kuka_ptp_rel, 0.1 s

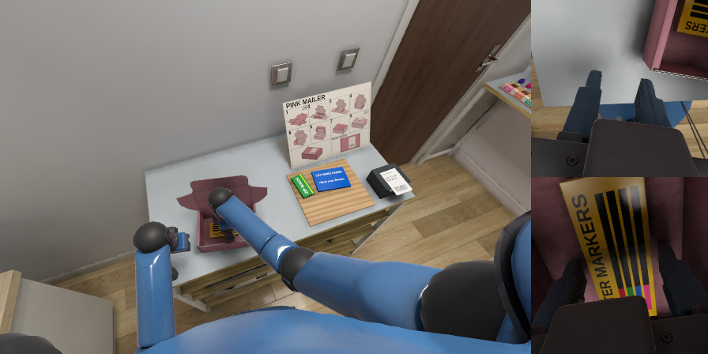R joints -37 23 61 0 -84 -54, 473 76 24, 0 0 -100, 100 0 0, 71. L joints 3 -15 124 1 -97 -2, 382 226 126, 21 0 -98, 0 -100 0, 35. Torso joints 822. Base. Head -8 56. Camera 101 -10 887, 56 -8 -83, -14 -99 0

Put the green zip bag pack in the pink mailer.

R: PTP_REL {A1 -0.33, A2 -0.94, A3 4.68, A4 -0.60, A5 -3.08, A6 0.31}
